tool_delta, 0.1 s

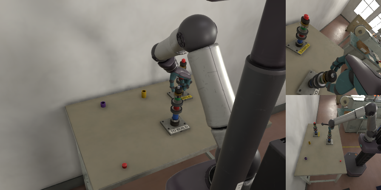R 174 613 945, -1 100 -1, 93 1 38, 39, tips 15 20 124, 24 74 125, 6 74 125, -10 41 60, -22 40 54. Camera 1605, 1 57 82, 100 -1 0

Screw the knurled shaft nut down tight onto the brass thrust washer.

R499499500499500424501t500500500i500500500m500499500r500500504l501499504
